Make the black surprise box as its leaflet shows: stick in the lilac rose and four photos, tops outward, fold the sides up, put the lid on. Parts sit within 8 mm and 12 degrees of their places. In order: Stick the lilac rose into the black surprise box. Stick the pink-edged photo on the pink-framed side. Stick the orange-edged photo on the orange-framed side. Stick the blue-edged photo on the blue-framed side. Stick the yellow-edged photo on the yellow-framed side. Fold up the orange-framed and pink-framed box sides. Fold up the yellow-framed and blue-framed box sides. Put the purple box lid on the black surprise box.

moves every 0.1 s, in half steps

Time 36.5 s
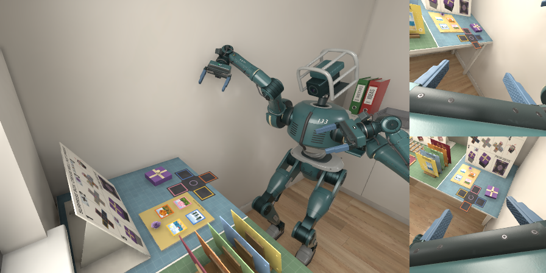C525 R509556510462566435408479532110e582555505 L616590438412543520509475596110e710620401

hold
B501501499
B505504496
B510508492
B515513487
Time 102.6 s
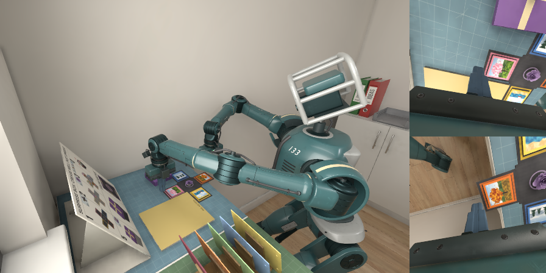C525 R513650474501600498419500442000e549584539 L459649429500600500578500563000e521590386

R515516503505488503500 L500520500
L500508500
hold
hold
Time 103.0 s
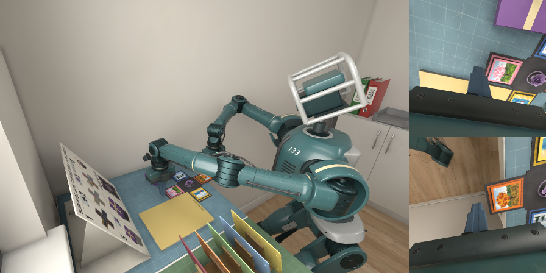C525 R515652474500600500422500438000e549585539 L459652429500600500578500563000e521592386

hold
R504514502e501498502 L500504500
R508526503 L499510498500498500500
R505526503 L500516500
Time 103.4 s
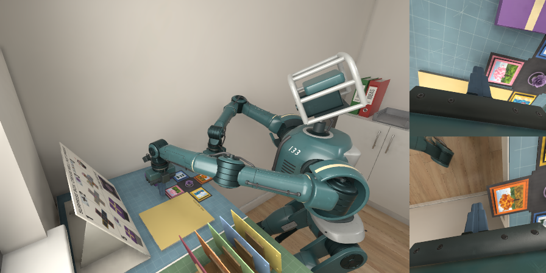C525 R516655474500600500422500438000e549585540 L459653428500600500577500563000e520592385

R503520503 L501518502
R500516500 L501516502
R499514498 L501514502
R499512498 L501512502
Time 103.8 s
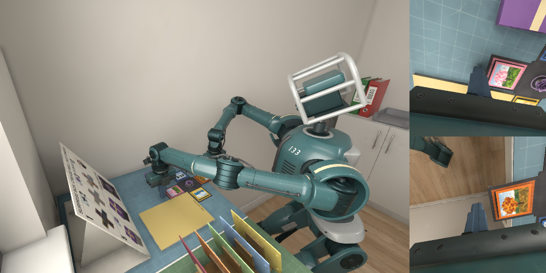C525 R516659474500600500422500438000e549587540 L459657429500600500577500564000e520594385

R500510500 L501510502
hold
hold
hold
R499498498 L507504505
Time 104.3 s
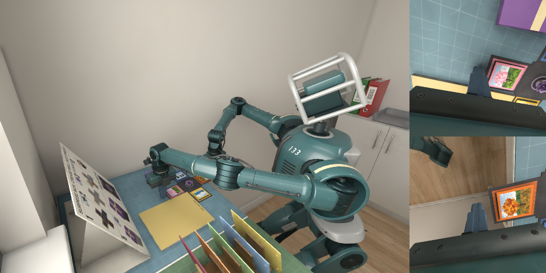C525 R516660474500600500422500438000e548587539 L459657429500600500577500564000e520594385

R495498497 L513504510
R495498497 L516502513
R496500495 L513502512
R495500497 L511502509
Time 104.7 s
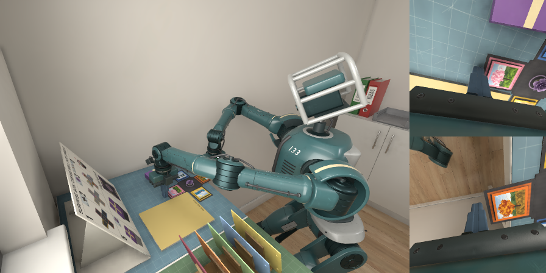C525 R515660474500600500422500438000e548587539 L461657430500600500577500564000e520593384

R493500495 L509502508
hold
hold
hold
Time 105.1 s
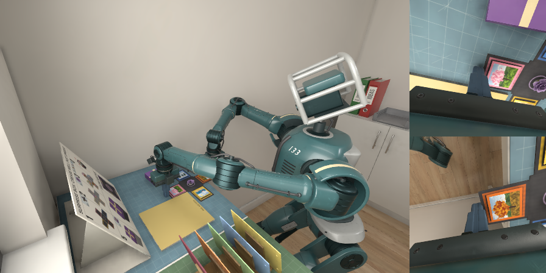C525 R515660473501600501422501438000e547587538 L463657431500600500577501564000e520592384

R496494498 L504498505
R496490498 L504494505
R495482497 L504484505
R493474495 L505474506
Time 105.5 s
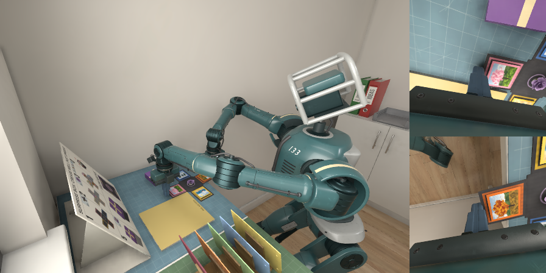C525 R515658473501600501422501438000e547586538 L463655431500600499577501564000e520592384

R491468492 L509468508
R489464491 L512466511
R487464488 L516466513
R484468487 L517468514
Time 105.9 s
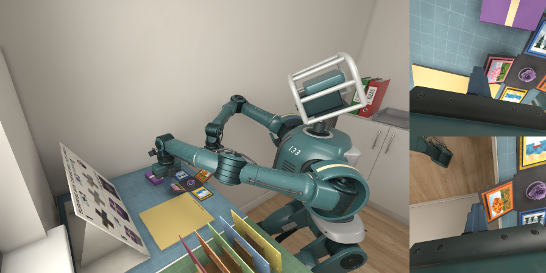C525 R513650472501600501422501438000e547584537 L465648433499600500577501564000e521588383

R487480490 L513480512
R493494495 L506494508
R503512503 L497512500
R509526508 L490528495
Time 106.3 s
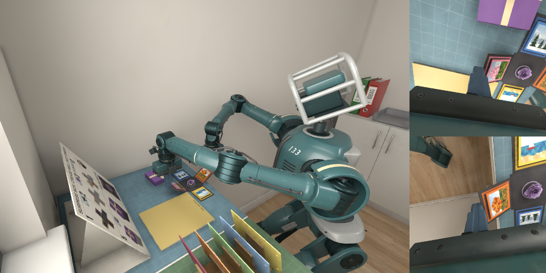C525 R513650472500600501422501437000e547583536 L465647433500600500577501564000e521586383

R511538509 L489538493
R508538509e502510506 L492538494
R506528508 L492528494
R506516508 L492516494
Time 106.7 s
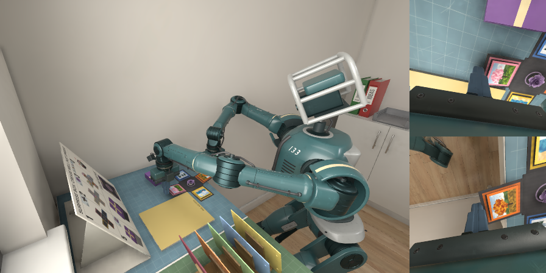C525 R515656473500600500422500437000e548585538 L463654431500600500577500564000e520591384

R507512505 L493514495
R501510502 L496514498
R497506497 L501510502
R495498497 L504502505
